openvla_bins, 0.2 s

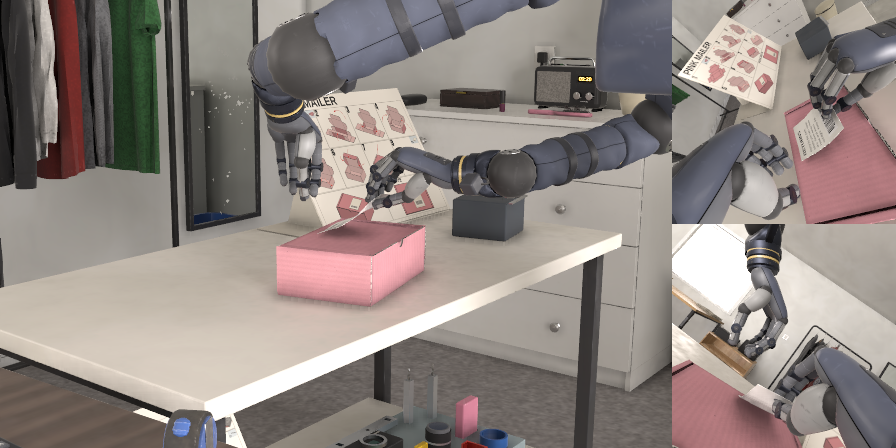R 64 -40 1543, -68 59 44, -61 -79 12, 0, tips 15 40 123, 21 52 125, 5 54 124, -13 51 121, -28 52 109. L -45 -53 1501, 3 98 18, -23 18 -96, 19, tips 15 -30 124, 21 -64 125, 4 -64 125, -13 -65 122, -28 -66 110. Base. Camera 413, 0 -98 -21

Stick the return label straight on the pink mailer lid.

132 141 129 128 128 128 0 128 128 128 128 128 128 128 128 128 128 128 128 128 128 128 156 129 147 115 142 130 52 128 128 128 128 128 128 128 128 128 128 128 128 128 128 128 128 128 128
